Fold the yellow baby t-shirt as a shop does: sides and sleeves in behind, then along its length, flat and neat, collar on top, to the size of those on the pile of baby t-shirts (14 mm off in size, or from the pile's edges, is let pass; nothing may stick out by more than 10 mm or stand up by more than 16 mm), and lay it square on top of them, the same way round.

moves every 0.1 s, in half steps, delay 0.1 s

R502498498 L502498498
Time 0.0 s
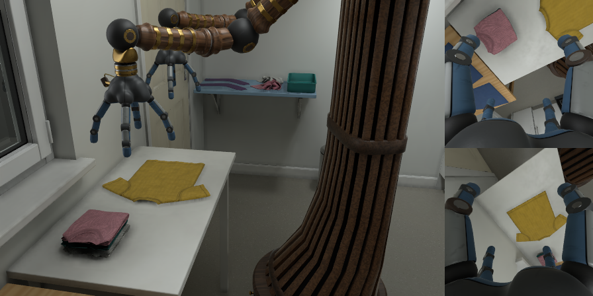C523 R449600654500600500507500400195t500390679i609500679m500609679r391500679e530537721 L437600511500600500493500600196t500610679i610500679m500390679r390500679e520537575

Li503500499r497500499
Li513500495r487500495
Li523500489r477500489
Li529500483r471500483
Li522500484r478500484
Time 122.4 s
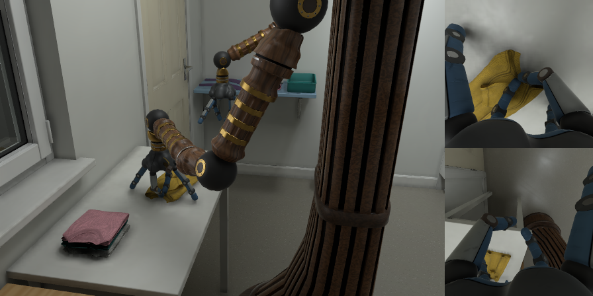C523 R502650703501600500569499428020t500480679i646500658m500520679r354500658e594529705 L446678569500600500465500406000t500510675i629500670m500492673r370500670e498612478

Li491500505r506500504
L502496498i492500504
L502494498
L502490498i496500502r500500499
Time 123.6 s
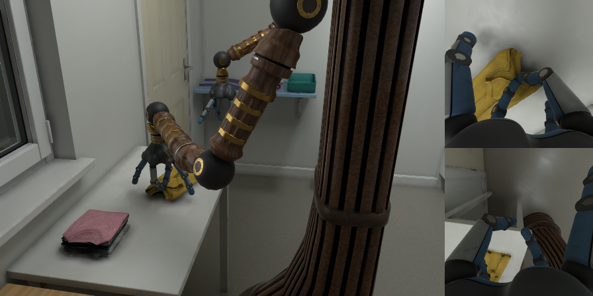C523 R502650703501600500569499428020t500480679i646500658m500520679r354500658e594529705 L446671569500600500465500406000t500510675i616500677m500492673r381500676e497611478

Lr502500501
hold
hold
hold
L502494498
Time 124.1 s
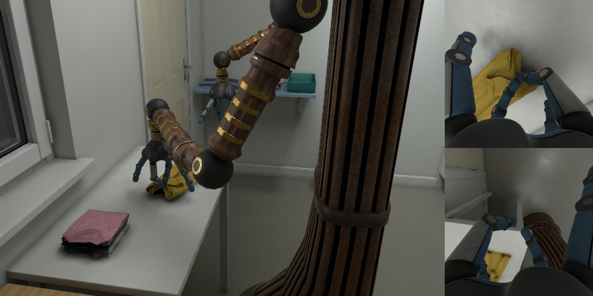C523 R502650703501600500569499428020t500480679i646500658m500520679r354500658e594529705 L446669570500600500465500406000t500510675i616500677m500492673r384500677e496611479

L502488498
L504484499
L504484501500498500500
L502482502
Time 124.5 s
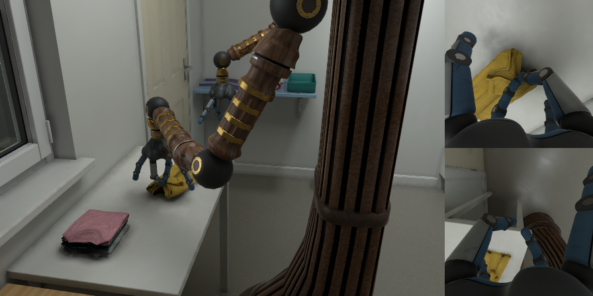C523 R502650703501600500569499428020t500480679i646500658m500520679r354500658e594529705 L447667570500600500465500406000t500510675i616500677m500492673r384500677e496611479

L503480504
L505476505
L505474507
L505474509
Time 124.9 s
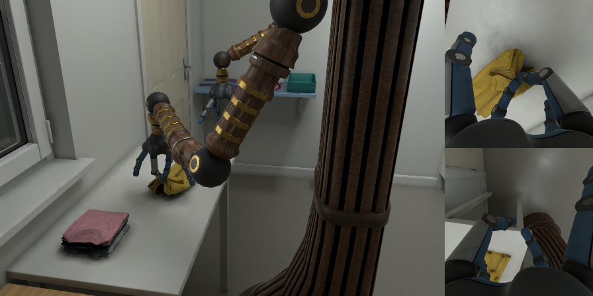C523 R502650703501600500569499428020t500480679i646500658m500520679r354500658e594529705 L447663571500600500466500406000t500510675i616500677m500492673r384500677e494610480

L508474513
L511470519498500502500
L512466523496500503500
L512466528496500501500
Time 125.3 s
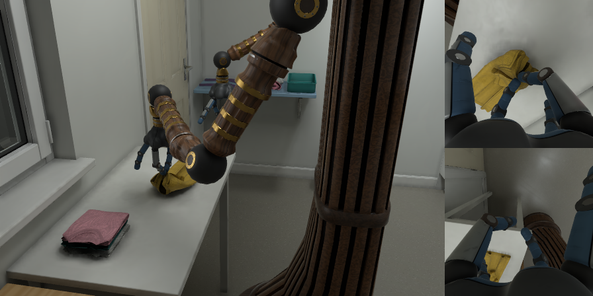C523 R502650703501600500569499428020t500480679i646500658m500520679r354500658e594529705 L449657575499600499466499406000t500510675i616500677m500492673r384500677e491608482

L515468530496500501500
L515472530494500503500
L515478532494500503500
L515482532494500501500
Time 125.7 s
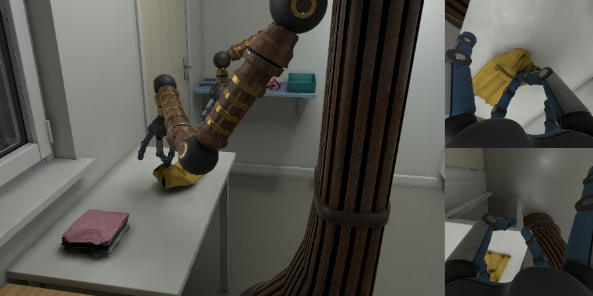C523 R502650703501600500569499428020t500480679i646500658m500520679r354500658e594529705 L451650581498600495466495406000t500510675i616500677m500492673r384500677e486605489

L515484534494500501500
L513484534494500503500
L515488532494500503500
L515490530494500503500
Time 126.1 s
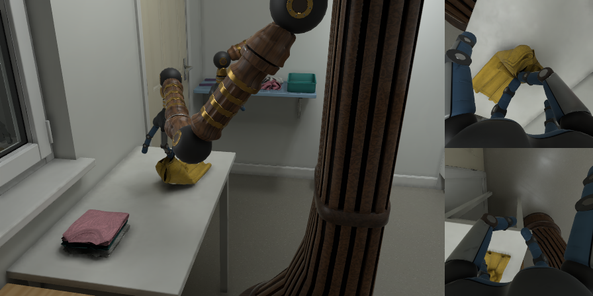C523 R502650703501600500569499428020t500480679i646500658m500520679r354500658e594529705 L454647589497599490466490406000t500510675i616500677m500492673r384500677e481601497

L513492530494500503500
L510492527494500503500
L511494521494500503500
L508496511
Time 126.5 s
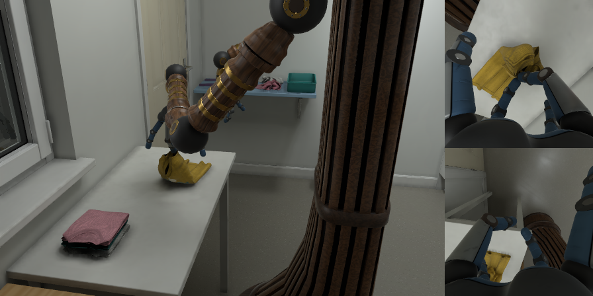C523 R502650703501600500569499428020t500480679i646500658m500520679r354500658e594529705 L456645596495599485467484407000t500510675i616500677m500492673r384500677e479597506

hold
hold
hold
hold
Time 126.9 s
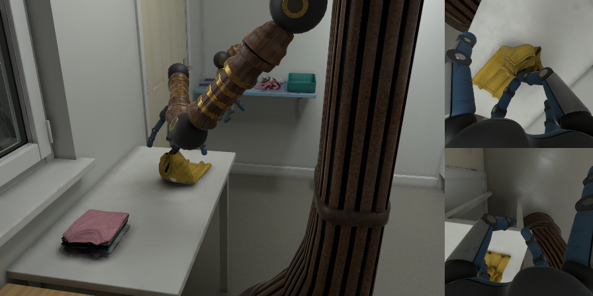C523 R502650703501600500569499428020t500480679i646500658m500520679r354500658e594529705 L457645598494598484467483407000t500510675i616500677m500492673r384500677e479596508

L502500498
L502502498
hold
hold
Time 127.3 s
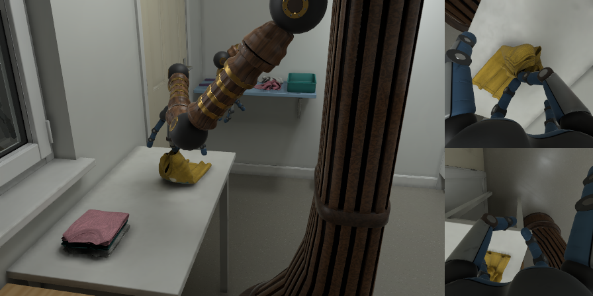C523 R502650703501600500569499428020t500480679i646500658m500520679r354500658e594529705 L457645598494599484467483407000t500510675i616500677m500492673r384500677e479596508

hold
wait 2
L503498506498500500500
L506498515496500501500
L510500523494500503500
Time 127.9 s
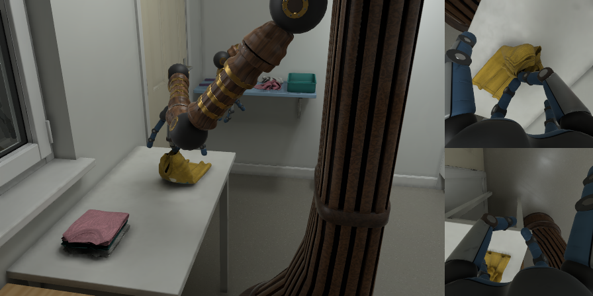C523 R502650703501600500569499428020t500480679i646500658m500520679r354500658e594529705 L457645598494598483467482407000t500510675i616500677m500492673r384500677e479595509

L512502524494502503500
L512502524494502503500
L512504526494500503500
L512504528494500503500e496474543
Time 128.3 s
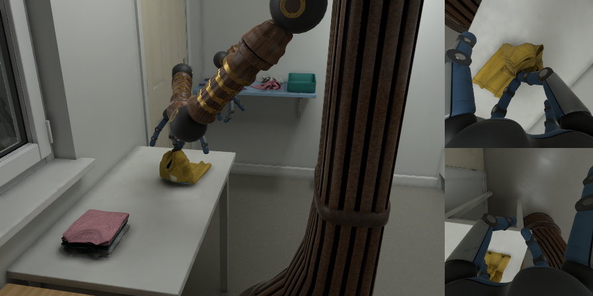C523 R502650703501600500569499428020t500480679i646500658m500520679r354500658e594529705 L459646604492597479466477409000t500510675i616500677m500492673r384500677e478592516

L514506528494500503500
L514508528494500503500
L512510528492500503500
L512512528492500503500
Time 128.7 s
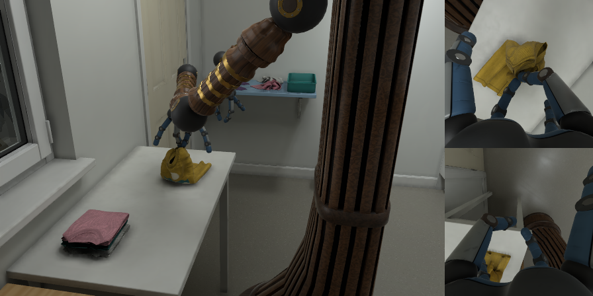C523 R502650703501600500569499428020t500480679i646500658m500520679r354500658e594529705 L462648610490596473467472410000t500510675i616500677m500492673r384500677e478587525

L512512528492500503500
L514516526492502503500
L512518524494502503500
L512522523494500503500
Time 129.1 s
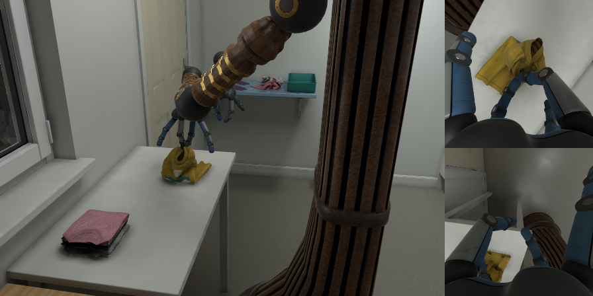C523 R502650703501600500569499428020t500480679i646500658m500520679r354500658e594529705 L464651617488594467468465412000t500511675i616500677m500492673r384500677e481582536

L510522523495500505500
L511522521495500505500
L511522519494500503500
L509520517494500503500
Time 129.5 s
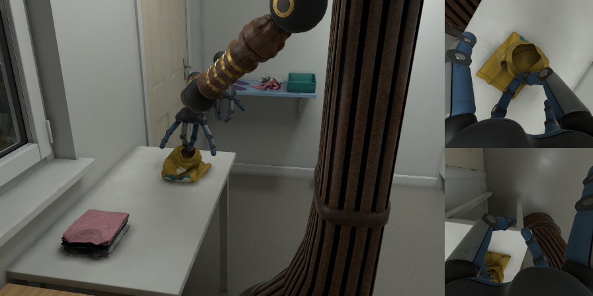C523 R502650703501600500569499428020t500480679i646500658m500520679r354500658e594529705 L466657622486591462469459414000t500511675i616500677m500492673r384500677e486578546

L509520517496500503500
L508520515496500503500
L508520511
L505518509498502502500
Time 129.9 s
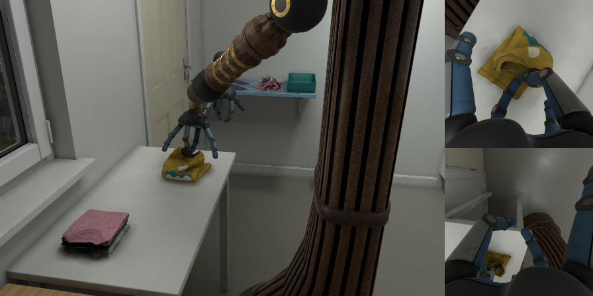C523 R502650703501600500569499428020t500480679i646500658m500520679r354500658e594529705 L467662626485589457470455416000t500511675i616500677m500492673r384500677e493573556

L505512507498502502500
L504506501
L504500497500500500500
hold
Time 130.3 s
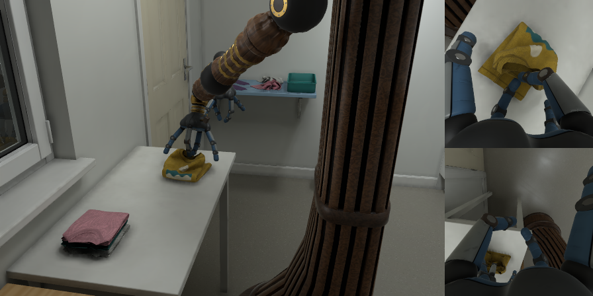C523 R502650703501600500569499428020t500480679i646500658m500520679r354500658e594529705 L468665628484588456469453417000t500511675i616500677m500492673r384500677e498570562

hold
hold
hold
L503496493
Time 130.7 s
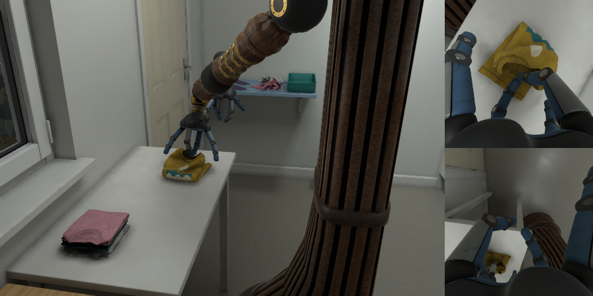C523 R502650703501600500569499428020t500480679i646500658m500520679r354500658e594529705 L468665628484588456469453417000t500511675i616500677m500492673r384500677e499569562

L503494493
hold
hold
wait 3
L504502497502500500500
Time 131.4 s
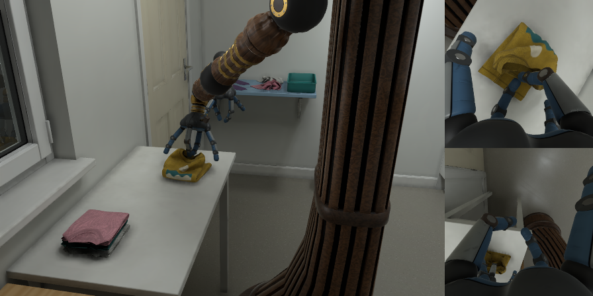C523 R502650703501600500569499428020t500480679i646500658m500520679r354500658e594529705 L468665628484588456469453417000t500511675i616500677m500492673r384500677e498570561

L504506501504500499500
L507510503504500499500
L507512503506500499500
L507514503506500499500
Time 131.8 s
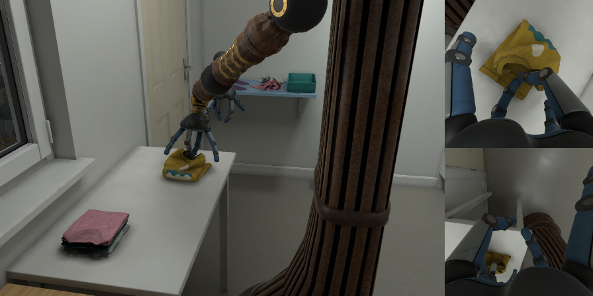C523 R502650703501600500569499428020t500480679i646500658m500520679r354500658e594529705 L469667629484589457469454417000t500511675i616500677m500492673r384500677e499570562

L506516501506500499500
L506514501506500499500
L506514501506500497500
L506514501506500497500
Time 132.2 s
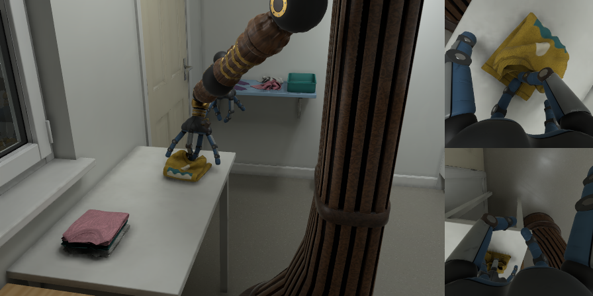C523 R502650703501600500569499428020t500480679i646500658m500520679r354500658e594529705 L470671631485591461469458415000t500511675i616500677m500492673r384500677e500571562

L506512499506500499500
L506510497506500499500
L504508497
hold
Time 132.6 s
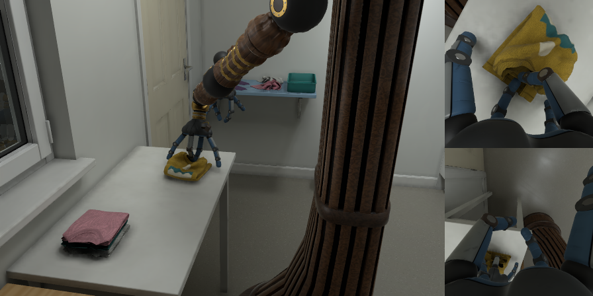C523 R502650703501600500569499428020t500480679i646500658m500520679r354500658e594529705 L470674632487592464468462413000t500511675i616500677m500492673r384500677e500572561

hold
hold
hold
hold
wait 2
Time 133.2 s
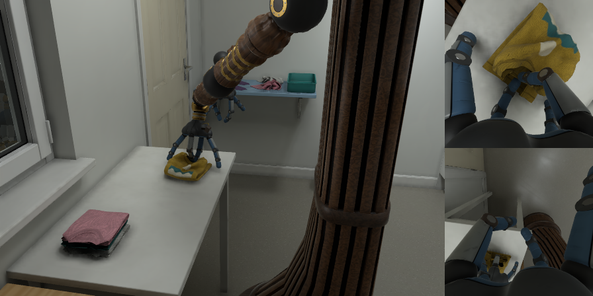C523 R502650703501600500569499428020t500480679i646500658m500520679r354500658e594529705 L470675632487593465468462413000t500511675i616500677m500492673r384500677e500572561

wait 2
Lt500484489i501500499m500523483r499500499
Lt500493494i510500495m500512491r490500495
Lt500506501i520500488m500494501r483500491
Lt500513504i526500483m500483506r478500487
Lt500515505m500481507r484500489
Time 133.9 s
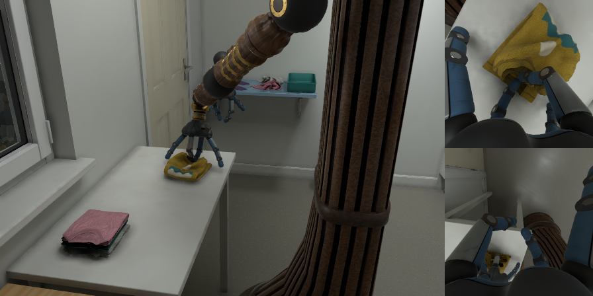C523 R502650703501600500569499428020t500480679i646500658m500520679r354500658e594529705 L470675632487593465468462413003t500514675i630500669m500491673r371500671e500572561

Lt500509503i511500492m500487505r488500491
Li505500496m500495502r492500493
Lm500499500
L503496495t500499500
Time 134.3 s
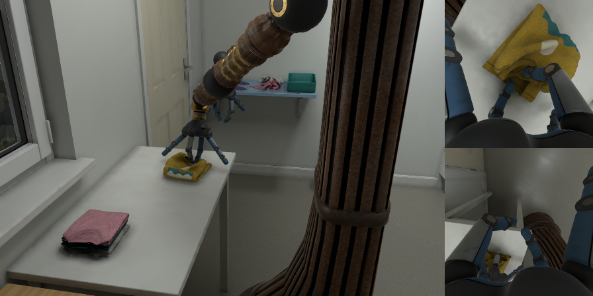C523 R502650703501600500569499428020t500480679i646500658m500520679r354500658e594529705 L470675632487593465468462413031t500526679i646500658m500475679r356500659e500572561

L504494497
L504492497
L504492497
L504494497502500500500
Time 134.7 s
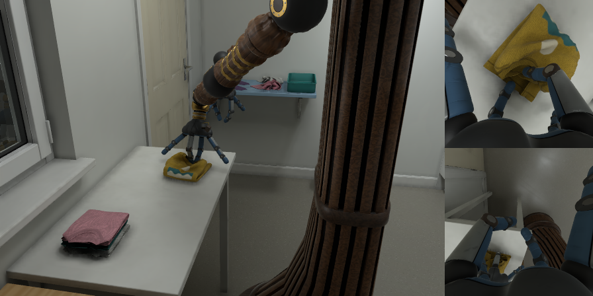C523 R502650703501600500569499428020t500480679i646500658m500520679r354500658e594529705 L471674633487593465468462413030t500525679i646500657m500475679r354500658e500572561

L504490499
L504486499502500500500
L504482499504500499500
L504480499504500497500
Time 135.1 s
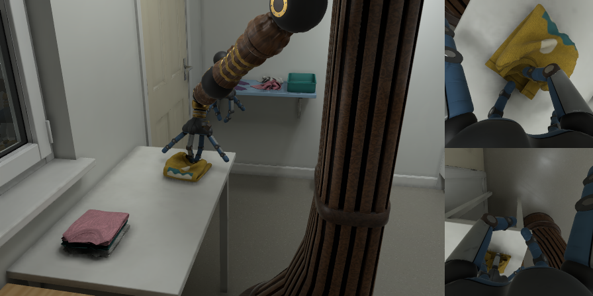C523 R502650703501600500569499428020t500480679i646500658m500520679r354500658e594529705 L471672634487593466468464412030t500525679i646500657m500475679r354500658e499572560

L502478498504500497500
L503476495506500497500
L503472493506500497500
L499466492506500497500
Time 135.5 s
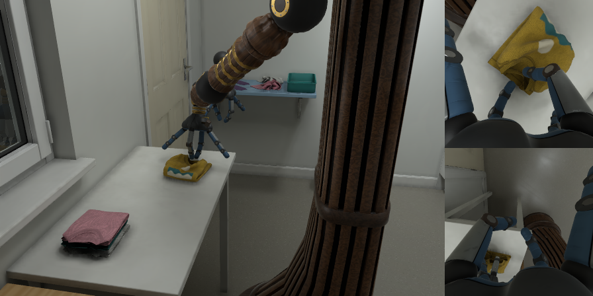C523 R502650703501600499569499428020t500480679i646500658m500520679r354500658e594529705 L472668634489595470467468411030t500525679i646500657m500475679r354500658e495575555

L496460488508500497500e469508468
L495458483512502496500
L492454477513502494500
L492456473513502492500
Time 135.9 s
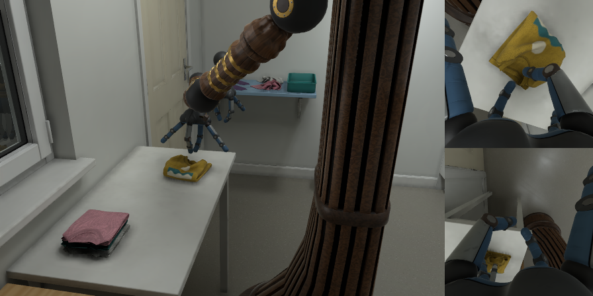C523 R502650703501600499569499428020t500480679i646500658m500520679r354500658e594529705 L470659632491597477466475409030t500525679i646500657m500475679r354500658e487580545

L489464469511504494500
L487474466511506494500
L483480458511508494500
L482482450511510494500
